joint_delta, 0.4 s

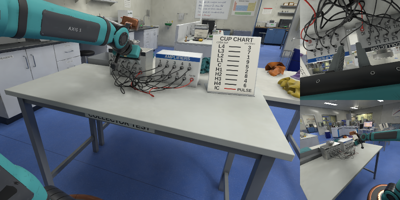R joints 10 -23 123 15 27 -18, 595 -71 165, 80 -3 -59, 4 100 0, 27. Camera -182 -386 364, 86 26 -43, 30 -95 3

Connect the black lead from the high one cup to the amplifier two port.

done
